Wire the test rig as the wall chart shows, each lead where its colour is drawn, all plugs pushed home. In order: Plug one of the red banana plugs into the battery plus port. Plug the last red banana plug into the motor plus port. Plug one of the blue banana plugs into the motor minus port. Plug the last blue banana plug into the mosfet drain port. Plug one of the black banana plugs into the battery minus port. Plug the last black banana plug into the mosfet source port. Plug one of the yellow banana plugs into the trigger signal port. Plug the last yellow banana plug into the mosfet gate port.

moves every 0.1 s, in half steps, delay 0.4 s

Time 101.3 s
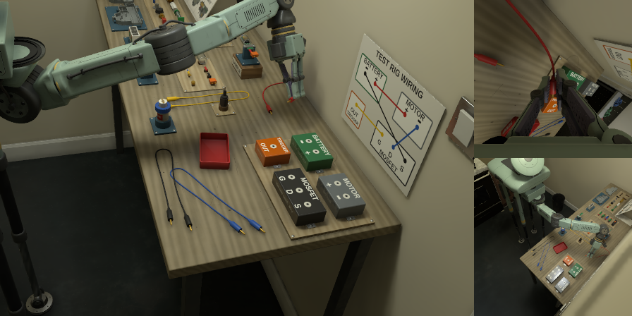C539 R558674532533580449558440444010e477630496

R514492449515542429500
R514494449517540427500
R516496447519538425500
R516500447519532425500
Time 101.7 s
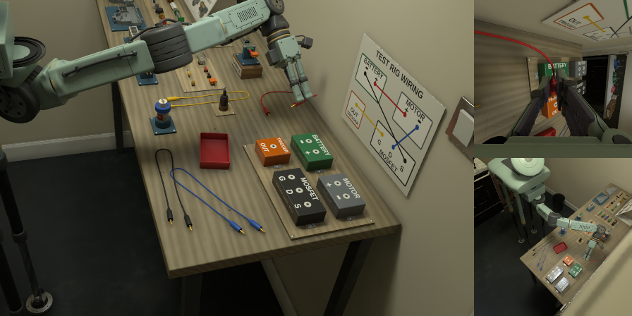C539 R561670522545562436502428431010e476628490

R516506443521528425500
R516512441523524427500
R516524441519518437500
R514534443514512449500
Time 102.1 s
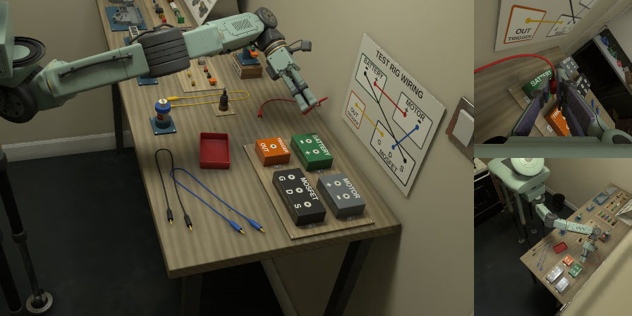C539 R564669511555543428448450430010e476628483

R508538462507506470500e505520482
R505532482
R502518496500500498500
hold
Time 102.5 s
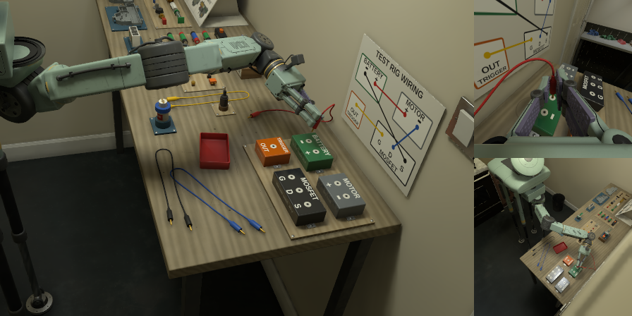C539 R567673499560525424423492436010e477634476

hold
hold
R500506502498500500500
R502514502496500500500
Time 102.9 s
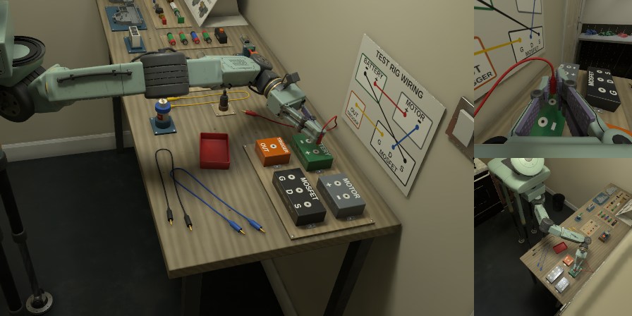C539 R568678495561520424422500437010e477636475

R502518500
R500516500
R498514500502500502500
R498516502504500504500
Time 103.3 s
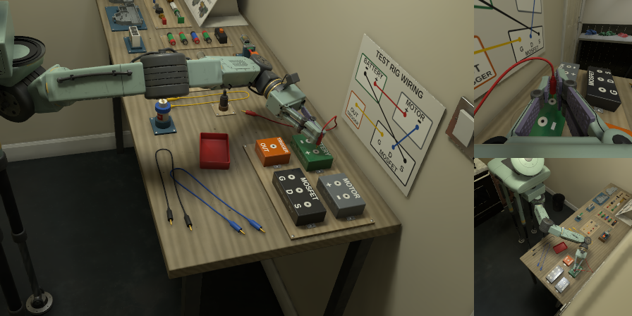C539 R568679495561520424422499437010e478636476

R498520502508500508500
R498522502512500511500
R498524502515500513500
R500528502513498513500
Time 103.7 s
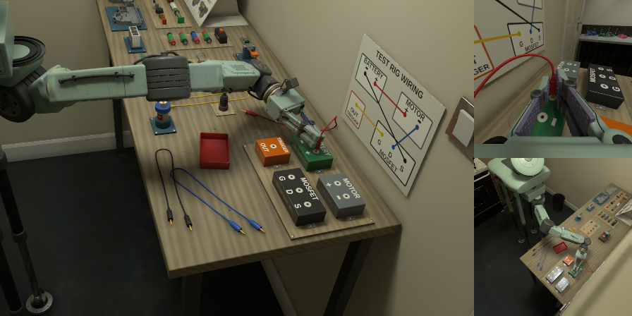C539 R568682495561520423422499437010e478638476

R500534500512498511500
R500538500512500511500
R502536500
hold
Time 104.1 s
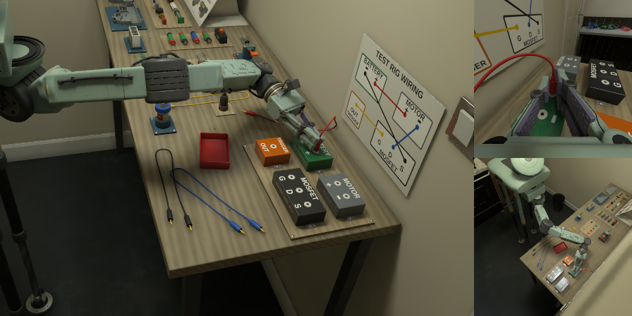C539 R568683495560527425422500437011e478638474

R500522500502500506500
R500516500500500504500
R500514500
hold
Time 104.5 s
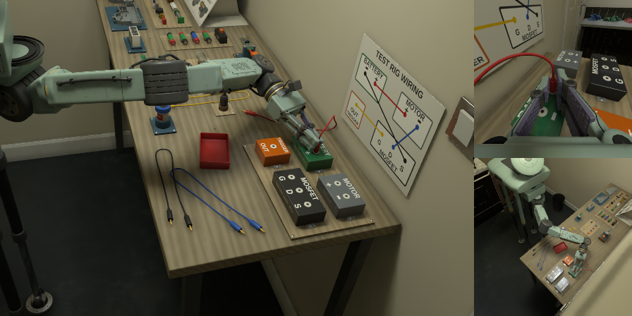C539 R568685495559532426422500437010e478639473

hold
R500504500500498502500
R498496502498498500500
hold
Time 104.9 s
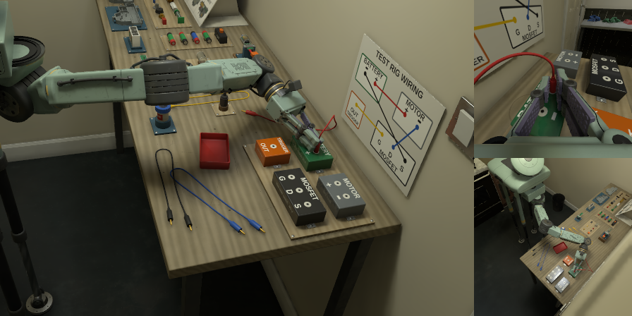C539 R568685495559531426422499437010e478638473

hold
R500496500500500500512
R500498500
hold
hold
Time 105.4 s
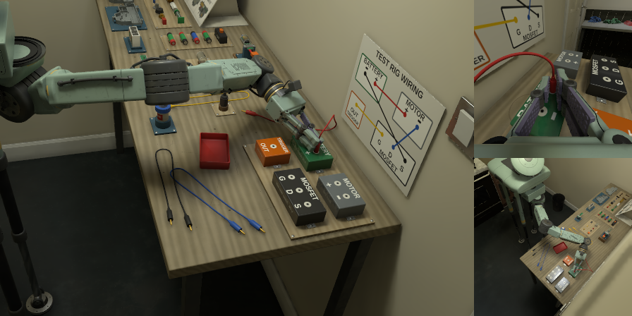C539 R568685495560531426423499437010e477638473

hold
hold
hold
hold
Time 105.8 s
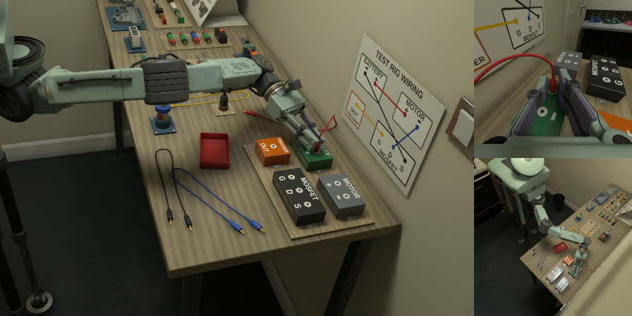C539 R568684495560531426423499437023e477638473

R487486517
R473468533502500502500
R460448550509500512500
R456438554515500523500
R456442556520496535500
R460458554522492545500
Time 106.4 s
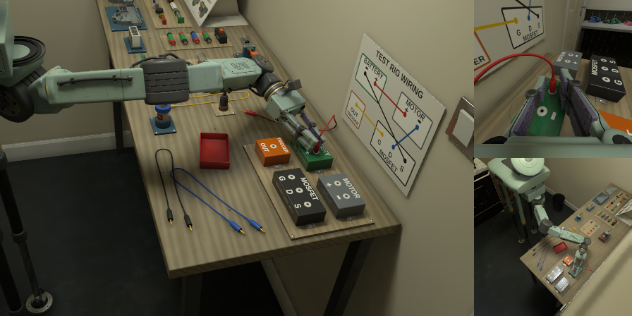C539 R566682497560531426423499436023e477636474

R462474552524488551500
R464486550524486553500
R462494552526484551500
R462502552528482549500
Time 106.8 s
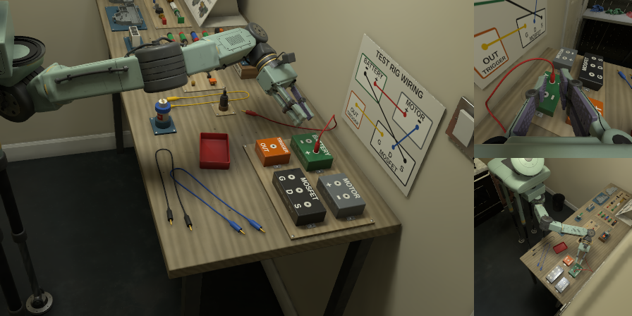C539 R558671508554550432425491434023e475628476

R460508554530482547500
R462516554532482545500
R460524556534480545500
R460530554534480541500
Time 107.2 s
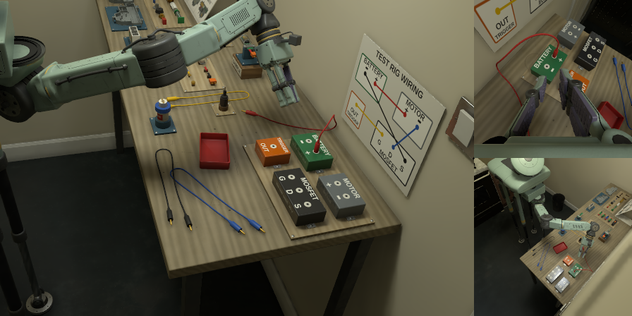C539 R550668519536578449438479424023e475628478

R462540552536484537500
R464550550536486537500e510534496
R470562541533490531500e509538488
R477564531527496525500
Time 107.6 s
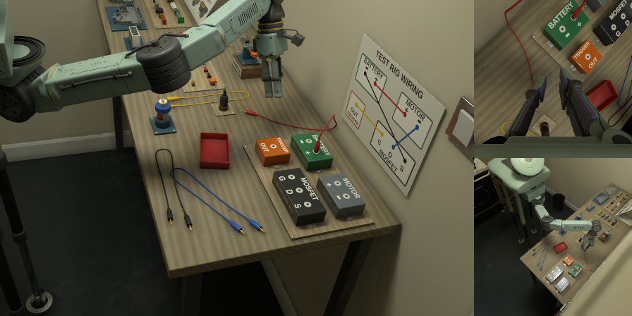C539 R542672531514595473457482412023e477634479

R487554517519500515500
R496538506510500508500
R498518500
hold
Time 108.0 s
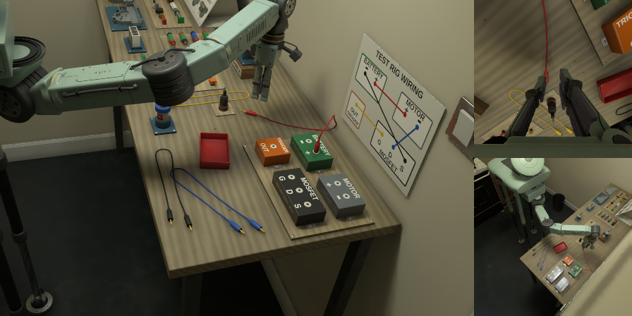C539 R535683540492600497468495406023e480643477

hold
hold
R502508500500502502500
R502518502
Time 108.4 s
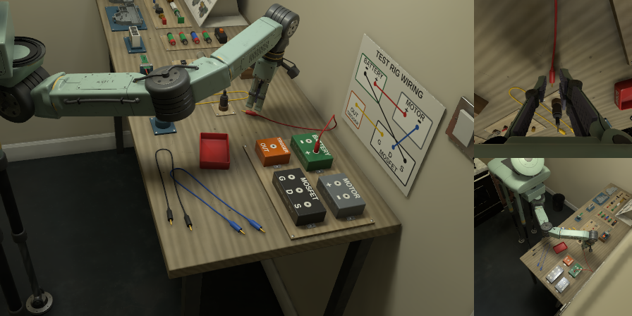C539 R534689542487599504468500405023e480646475

R502522502
R502522500500502500500
R502522500
R502524500
R500518500
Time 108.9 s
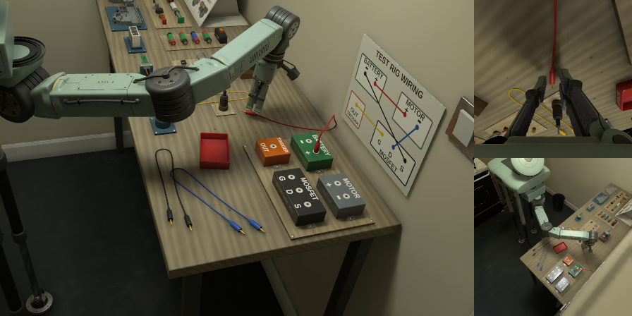C539 R534692542486599504467500406023e480648476

R500512500
R500506500
R500504500
hold
